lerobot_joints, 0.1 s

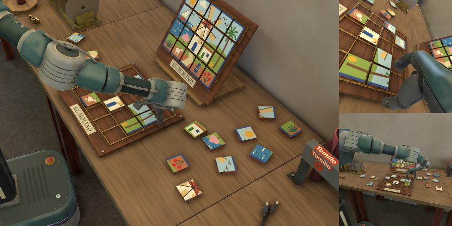R joints 64 54 -91 47 139 -75 -114, 522 -365 885, 0 12 -99, 2 99 12, 71, tips 15 3 124, 24 90 125, 7 89 125, -10 40 64, -22 40 57. Torso joints 808. Base. Camera 203 -1277 1848, 27 65 -71, 93 -37 1
{"j1.pos": 63.5, "j2.pos": 54.4, "j3.pos": -90.8, "j4.pos": 47.3, "j5.pos": 139.4, "j6.pos": -75.4, "j7.pos": -114.0, "grip.pos": 74, "thumb_x.pos": 15.1, "thumb_y.pos": 3.5, "thumb_z.pos": 124.4, "index_x.pos": 23.6, "index_y.pos": 89.8, "index_z.pos": 125.3, "middle_x.pos": 6.6, "middle_y.pos": 89.5, "middle_z.pos": 125.0, "ring_x.pos": -10.2, "ring_y.pos": 40.3, "ring_z.pos": 63.9, "little_x.pos": -22.0, "little_y.pos": 39.9, "little_z.pos": 57.1, "t1.pos": 807.8, "forward.pos": 0.0, "left.pos": 0.0, "turn_left.pos": 0.0}

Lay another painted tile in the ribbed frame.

{"j1.pos": 65.2, "j2.pos": 56.6, "j3.pos": -93.2, "j4.pos": 49.2, "j5.pos": 142.4, "j6.pos": -63.2, "j7.pos": -101.6, "grip.pos": 75, "thumb_x.pos": 15.6, "thumb_y.pos": 3.4, "thumb_z.pos": 124.3, "index_x.pos": 23.6, "index_y.pos": 90.4, "index_z.pos": 125.3, "middle_x.pos": 6.6, "middle_y.pos": 90.2, "middle_z.pos": 125.0, "ring_x.pos": -10.3, "ring_y.pos": 40.4, "ring_z.pos": 65.0, "little_x.pos": -21.6, "little_y.pos": 39.6, "little_z.pos": 58.3, "t1.pos": 807.6, "forward.pos": 0.0, "left.pos": 0.0, "turn_left.pos": 0.0}
